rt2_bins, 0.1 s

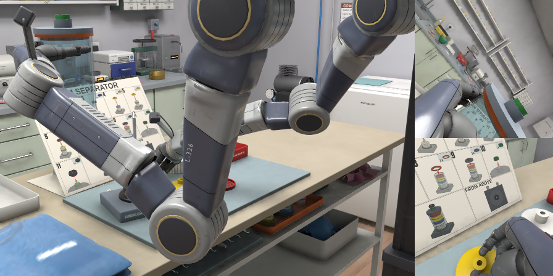R 722 -154 39, 47 43 -77, 67 -74 0, 14, tips 15 26 124, 16 64 125, 6 45 64, -10 43 57, -22 41 52. L 560 174 425, 34 -93 12, -94 -34 0, 94, tips 15 7 124, 20 -101 125, 4 -102 126, -13 -102 122, -28 -103 103. Base. Camera -280 663 515, 65 -70 -28, -73 -68 0

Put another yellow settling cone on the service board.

0 123 130 141 128 128 131 189 128 128 128 128 127 128 128 126 130 128 126 131 129 128 129 128 128 128 128 128 128 44 128 128 128 128 128 128 128 128 128 128 128 128 128 128 128 128 128 128
